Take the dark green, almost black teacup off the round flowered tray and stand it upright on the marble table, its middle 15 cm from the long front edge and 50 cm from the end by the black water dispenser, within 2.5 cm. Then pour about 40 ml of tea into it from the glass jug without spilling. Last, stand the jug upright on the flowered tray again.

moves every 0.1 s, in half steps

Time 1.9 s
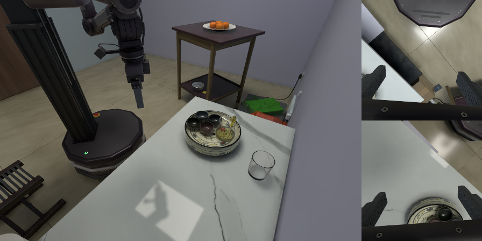C539 R467577379500600500478500598110e410483341 L446570471500600500478500598110e378549521

R497498500 L499498502
R500498500
R509498501499498494500
R523498502499498487500 L497500500
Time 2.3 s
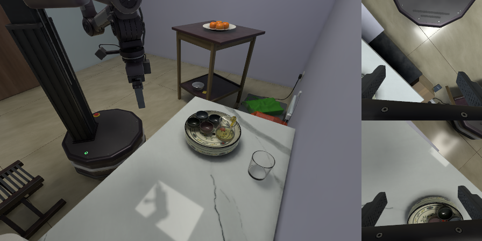C539 R469577379503600500477501597110e410483341 L446570471500600500478500598110e378549521

R538496502502496480500
R552492500500494473500e470532501
R564490497497496466500e467544505
R575484495495498462500e464552509
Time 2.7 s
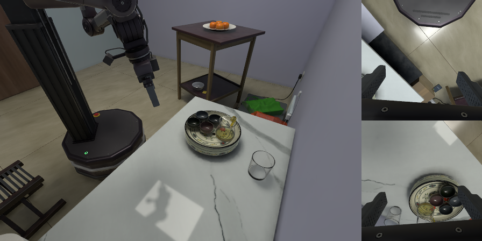C539 R482575379524597500475507597110e404490341 L446570471500600500478500598110e378549521

R580476491490498459500e461560514
R582468485487502456500e459570522
R578462480486508458500e461578531
R572456475484514461500e466584540
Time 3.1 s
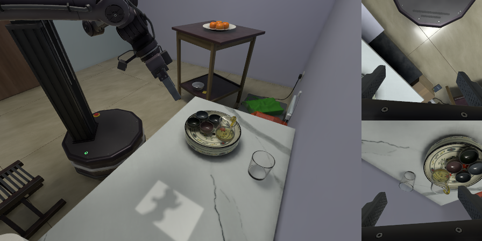C539 R500568375553584489483523596110e396504346 L446570471500600500478500598110e378549521

R560454472479518468500e474588550
R544458473480524476500e481590560
R529466477484528484500e490588569
R518476488491530491500e501584577
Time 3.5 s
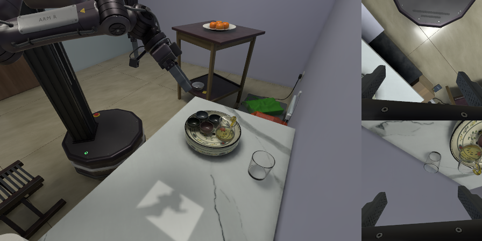C539 R509561369561573468505536593110e392524359 L446570471500600500478500598110e378549521

R514488508502532497500e514576584
R512502528514532501500e527566586
R509510549523530506500e537556586
R505512565526524511500e541546586
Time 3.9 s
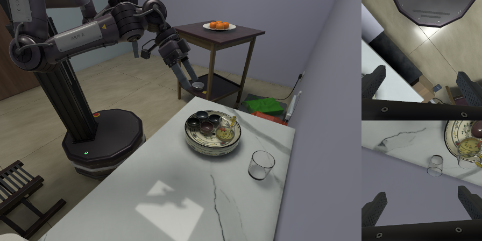C539 R512562377550579465526525593110e397540379 L446570471500600500478500598110e378549521

R503510578528516513500e540534581
R501508584528510513500e540526575
R500504586528506513500e537520568
R498498578525502510500e532512558
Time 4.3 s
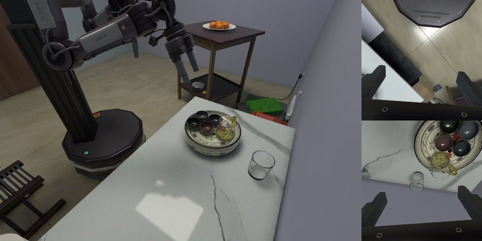C539 R512563395540590480530507595110e406546396 L446570471500600500478500598110e378549521

R499496566519500508500
R498494550513500507500
R498496530509498504500
hold
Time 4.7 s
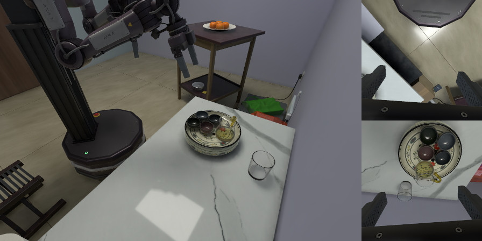C539 R512563404535593489529500596110e410547404 L446570471500600500478500598110e378549521

hold
hold
hold
R496496502
hold
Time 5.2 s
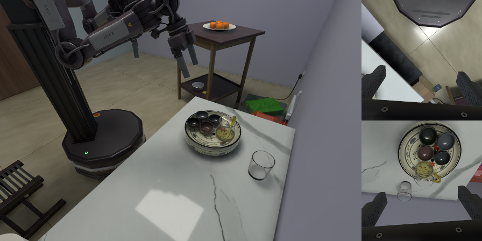C539 R512563404536593489529500596110e410547404 L446570471500600500478500598110e378549521

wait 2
L499500502
R499506502e504508495 L499508502e501508498
R499518502e504520495 L497518500e501520498
R497528500e501530498 L497528500e501532498
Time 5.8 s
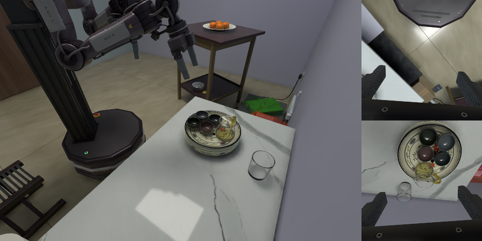C539 R512565404536593489529500596110e410549404 L446572471500600500478500598110e378551521

R497536500e500538500 L499538502e500538500
R499544502e500542500 L499546502e499542502
R499548502e499542502 L499550502e499542502
R497544500e499540502 L497544500e500540500
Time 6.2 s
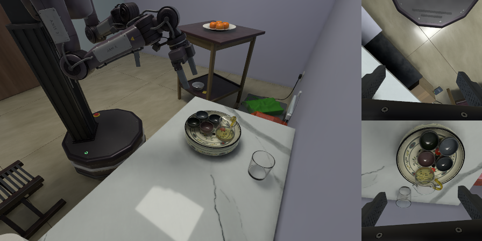C539 R512575404536593489529500596110e409558404 L446582471500600500478500598110e378559521

R497538500e500540500 L497538500e500540500
R497536500e503540500 L499538502e501540498
R499538502e503540500 L499540502e501540498
R499536502e503540500 L499538502e501540498
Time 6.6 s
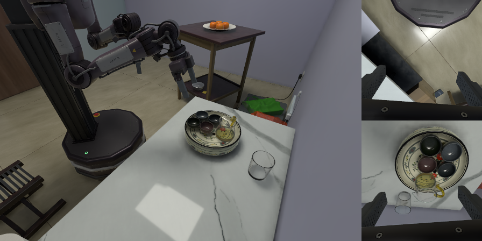C539 R512584404536593489529500596110e409567404 L446591471500600500478500598110e377568521

R499538502e502540501 L497538500e501540498
R497540500e500540500 L497540500e501540498
R497538500e501540498 L499538502e501540498
R499536502e503540500 L499538502e501540498
